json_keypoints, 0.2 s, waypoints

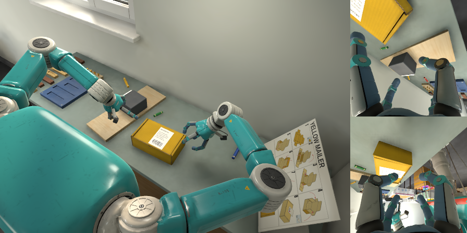R 451 -170 997, -27 53 -80, -89 18 42, 60, tips 0 -37 123, 37 0 123, 0 37 123, -36 0 123. L 415 188 994, 43 15 -89, -89 -6 -45, 59, tips 0 36 123, 96 0 108, 0 -36 123, -92 0 112. Base. Camera -54 -404 1699, 59 36 -72, 55 -83 3
{"right": {"points": [482.8, -233.7, 1093.1, 486.6, -177.0, 980.1, 415.1, -162.4, 1013.5], "thumb": [0.0, -37.1, 123.3], "index": [36.9, 0.0, 123.1], "middle": [0.0, 36.6, 123.1], "ring": [-36.5, 0.0, 123.4]}, "left": {"points": [362.6, 169.1, 1100.8, 379.5, 185.2, 976.6, 450.1, 190.0, 1012.0], "thumb": [0.0, 36.4, 122.9], "index": [96.0, 0.0, 108.4], "middle": [0.0, -36.2, 123.2], "ring": [-92.1, 0.0, 112.1]}, "base": [0.0, 0.0, 0.000]}

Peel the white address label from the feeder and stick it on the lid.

{"done": true}
